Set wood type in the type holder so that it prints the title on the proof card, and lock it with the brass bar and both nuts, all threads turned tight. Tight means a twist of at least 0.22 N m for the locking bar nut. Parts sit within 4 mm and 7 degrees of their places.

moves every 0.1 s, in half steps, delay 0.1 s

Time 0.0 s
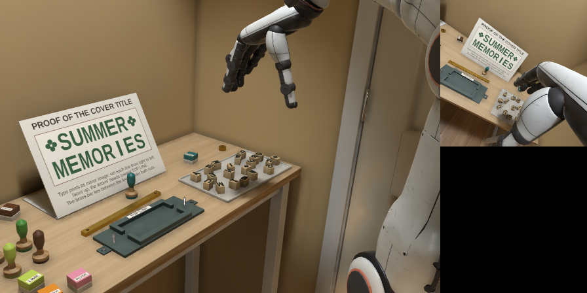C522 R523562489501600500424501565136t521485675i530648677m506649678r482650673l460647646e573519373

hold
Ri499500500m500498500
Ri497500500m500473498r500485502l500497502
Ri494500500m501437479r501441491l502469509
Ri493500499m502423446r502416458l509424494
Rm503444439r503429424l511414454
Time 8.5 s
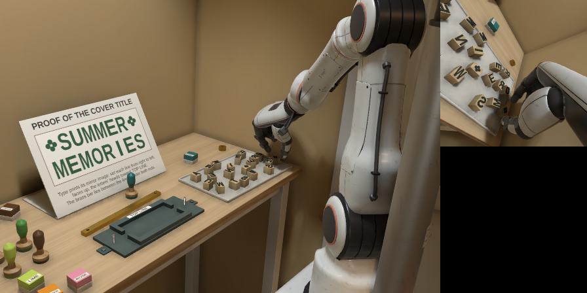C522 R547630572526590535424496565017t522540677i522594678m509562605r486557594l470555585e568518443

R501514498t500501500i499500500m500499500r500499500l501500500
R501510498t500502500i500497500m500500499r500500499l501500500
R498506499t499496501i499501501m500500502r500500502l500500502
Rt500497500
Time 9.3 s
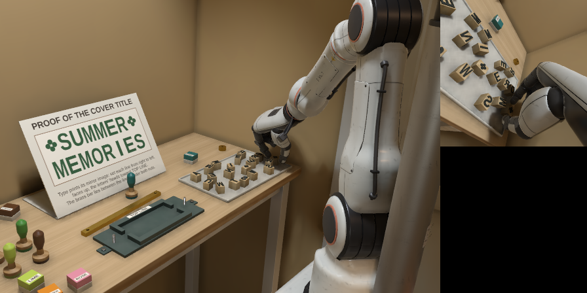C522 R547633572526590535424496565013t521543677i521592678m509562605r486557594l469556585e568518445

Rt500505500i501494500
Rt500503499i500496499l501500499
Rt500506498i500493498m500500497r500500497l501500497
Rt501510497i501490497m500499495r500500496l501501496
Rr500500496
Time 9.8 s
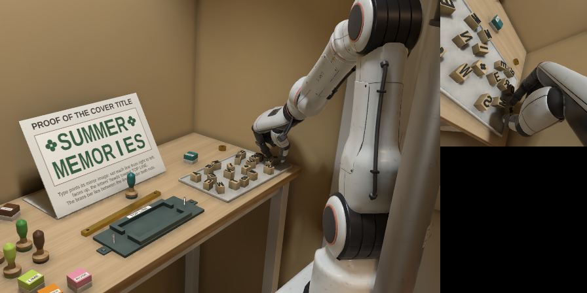C522 R547633572525590535424496565009t521544677i522588679m509562605r486557593l470556584e568518445

Rt501511497i502489497m500500495r500500496l501501496
Rm500500495r500500496
Rr500500496l501501497
Rm500500496r500501496l500501497
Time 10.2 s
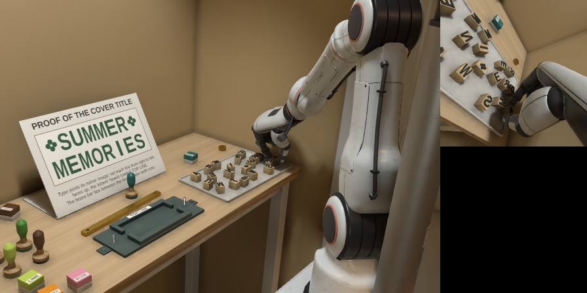C522 R547633572526590535424496565008t522545676i522588678m509562598r486557588l470557579e568518445

Rm500500496r500501496l500501497
R501496498
R501484498m500500496r499501496l500501497
R500472500
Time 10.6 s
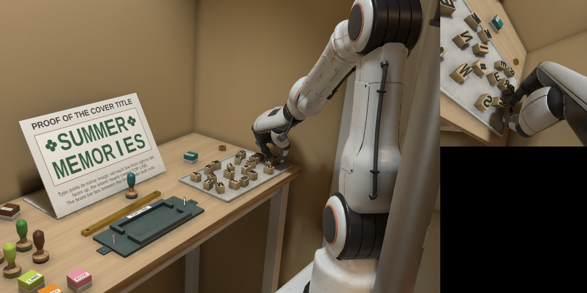C522 R547633572526590535424496565008t522545676i522588678m510562594r486558583l470558575e568518444

R497460498500498500500m500501497r499502498l500501497
R493456492
R479468476m500502498r500502499l500500499
R464486459
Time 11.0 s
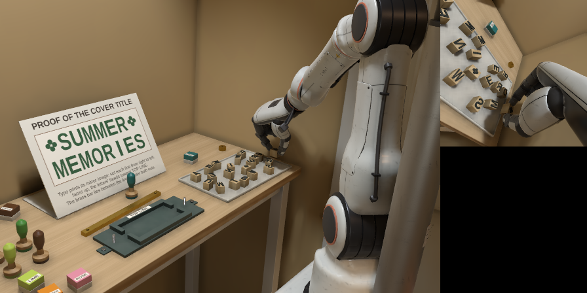C522 R545624570525590536424496564009t522546676i522588678m510563590r486559580l469560572e569518438

R449496443
R439498433
R438500435500498500500
R441500439
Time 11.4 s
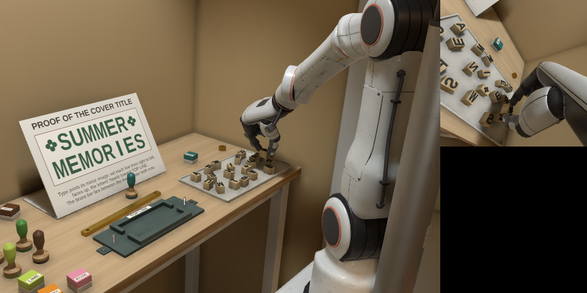C522 R533624558526590536423496564009t522546676i522588678m510564589r486560580l469559572e571518427

R447500444
R448500442497498501500
R448500442
R446500442
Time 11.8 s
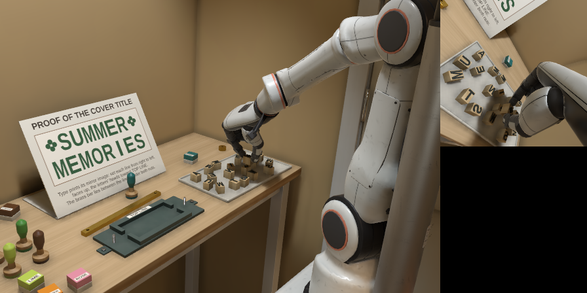C522 R523624547525589537423496563009t522546676i522588678m510564589r486560580l469559572e574518422

R440500436
R428502424497498501500
R422502419
R420504415
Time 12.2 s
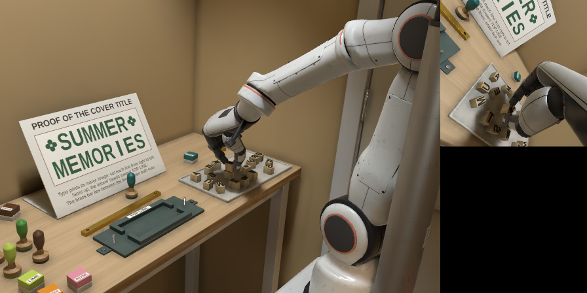C522 R508623530525589537422496563009t522546676i522588678m510564589r486560580l469559572e582519419

R419502412497498501500
R419502412
R419502412496498502500
R419504412
